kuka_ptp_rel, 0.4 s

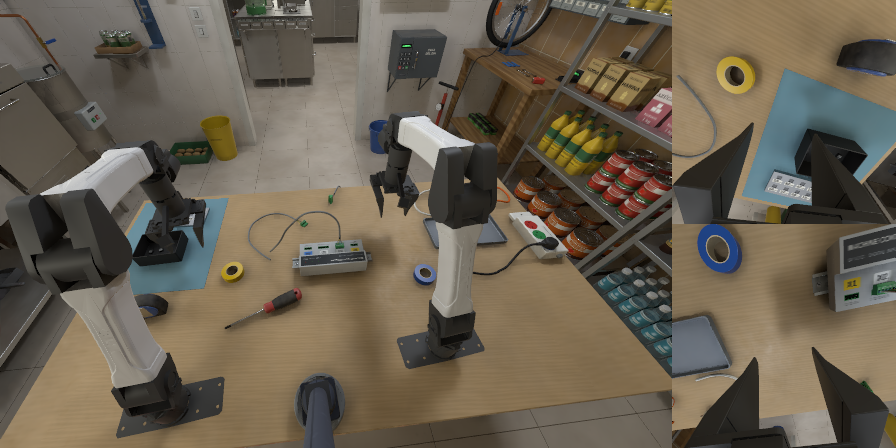R joints 1 26 73 82 90 7, 398 -286 117, -3 1 -100, 10 99 0, 69. L joints 1 26 75 80 90 3, 398 292 109, -3 0 -100, -4 100 0, 75. Camera -82 -16 644, 66 -13 -74, -20 -98 0

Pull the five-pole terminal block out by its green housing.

R: PTP_REL {A1 11.05, A2 3.19, A3 -2.07, A4 -0.25, A5 0.10, A6 14.60}
R: GRIP(62.1)
